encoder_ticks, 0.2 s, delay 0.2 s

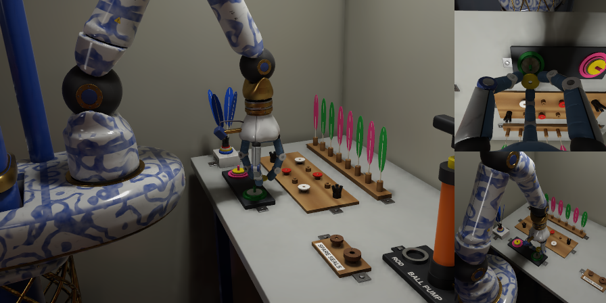R joints 14 23 7 132 -7 25 -55, 391 -46 59, 0 0 -100, 60 80 -1, 28, tips 0 -22 147, 19 12 146, -18 10 147. Torso joints 533. Base. Camera -19 -911 475, 34 88 -35, 92 -38 -6
2204,2314,2124,3548,1971,2336,1426,28,0,-22,147,19,12,146,-18,10,147,533,0,0,2048

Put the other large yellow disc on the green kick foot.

2204,2313,2122,3566,1969,2319,1428,13,0,-20,146,17,10,145,-16,9,146,533,0,0,2048
